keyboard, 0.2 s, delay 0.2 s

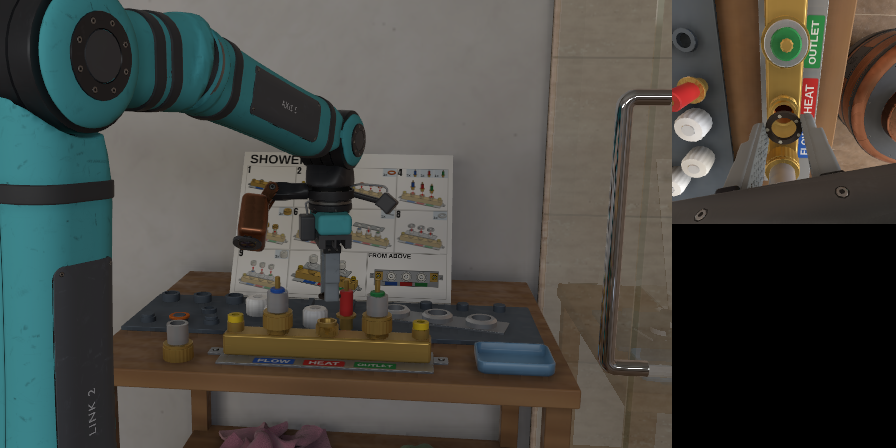R -7 314 1139, 0 100 0, 14 0 -99, 32. Camera 421, 0 19 98, 100 -1 0

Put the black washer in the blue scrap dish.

> d35 r11 s4 e9 x2
